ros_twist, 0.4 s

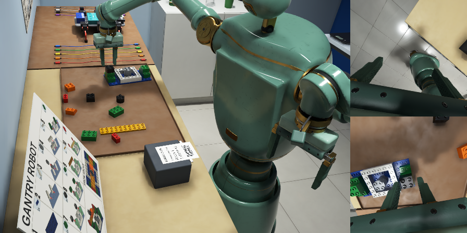R 369 -550 916, 1 1 -100, 98 -19 0, 39. L 359 356 1058, 0 0 -100, 9 -100 0, 110. Base. Camera 943 635 1563, -52 -64 -57, -81 58 9

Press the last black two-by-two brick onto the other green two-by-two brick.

right_twist: {linear: {x: 0.133, y: 0.107, z: -0.019}, angular: {x: 0.01, y: 0.02, z: -0.23}}
right_gripper: {position: 0.048}
left_twist: {linear: {x: 0.000, y: 0.000, z: 0.000}, angular: {x: 0.00, y: 0.00, z: 0.00}}
left_gripper: {position: 0.110}
cmd_vel: {linear: {x: 0.000, y: 0.000}, angular: {z: 0.000}}
